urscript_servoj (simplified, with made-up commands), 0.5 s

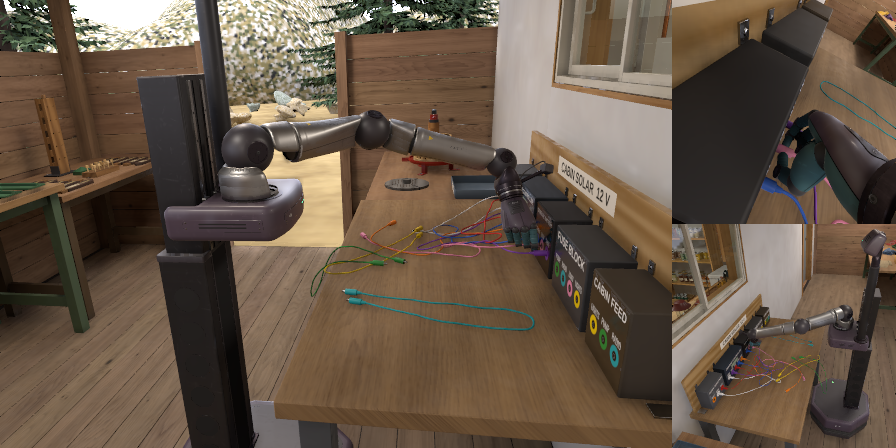R joints -43 89 -66 43 35 66 111, 726 160 845, 27 9 -96, 0 -100 -10, 2, tips 18 34 106, 19 57 108, 7 45 62, -10 43 56, -22 41 51. Torso joints 726. Base. Camera 429 -1015 1309, -16 94 -32, 99 15 -5
servoj([-0.7456, 1.5556, -1.1438, 0.7498, 0.6147, 1.1474, 1.9436])
rq_move(250)
set_thumb([0.018, 0.034, 0.106])
set_index([0.019, 0.057, 0.108])
set_middle([0.007, 0.045, 0.062])
set_ring([-0.010, 0.043, 0.056])
set_little([-0.022, 0.041, 0.051])
set_torso([0.726])
set_base([0.000, 0.000, 0.0000])

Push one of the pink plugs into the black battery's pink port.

servoj([-0.6991, 1.5734, -1.1480, 0.6556, 0.6073, 1.1855, 1.9651])
rq_move(255)
set_thumb([0.022, 0.060, 0.088])
set_index([0.025, 0.033, 0.089])
set_middle([0.007, 0.045, 0.063])
set_ring([-0.010, 0.044, 0.055])
set_little([-0.021, 0.041, 0.051])
set_base([0.000, 0.000, -0.0001])
